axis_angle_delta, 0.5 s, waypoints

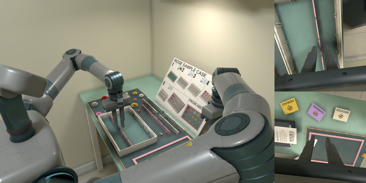R 627 -256 173, 0 0 -100, -99 13 0, 34. L 458 176 59, 1 0 -100, -99 14 -1, 22. Base. Camera 76 -581 727, 48 73 -49, 82 -57 -5

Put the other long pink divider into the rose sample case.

right position: 0.0 0.0 0.0
left position: 17.6 -2.6 2.0; rotation: 0.19 0.91 0.36 0.1
base: 0.0 0.0 0.0
